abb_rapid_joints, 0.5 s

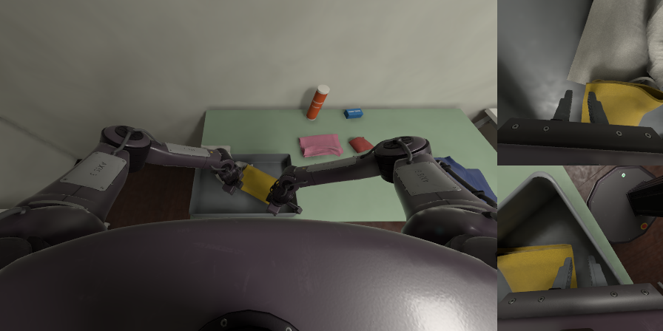R joints 62 28 -122 92 -42 -24 88, 316 -117 52, -1 5 -100, -88 48 3, 26. L joints 65 16 -122 74 -40 -14 30, 414 61 49, 5 -9 -99, 87 -48 9, 26. Torso joints 939. Base. Head 0 62. Camera 121 0 851, 47 0 -88, 0 -100 0
T_ROB_R: MoveAbsJ [61.7,28.5,-122.2,92.0,-41.7,-24.4,87.8], vmax, fine, tool0;
T_ROB_R: g_MoveTo 25.8;
T_ROB_L: MoveAbsJ [64.8,15.8,-122.0,74.3,-40.2,-13.9,29.6], vmax, fine, tool0;
T_ROB_L: g_MoveTo 25.7;
Set_torso [939.5];
Set_base [0.0,0.0,0.0];
Set_head [0.0,62.0];

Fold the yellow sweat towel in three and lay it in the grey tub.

T_ROB_R: MoveAbsJ [62.0,28.8,-122.0,93.5,-42.4,-25.1,88.6], vmax, fine, tool0;
T_ROB_L: MoveAbsJ [65.2,16.1,-121.7,75.3,-41.7,-13.9,30.3], vmax, fine, tool0;
Set_base [0.1,0.0,0.0];
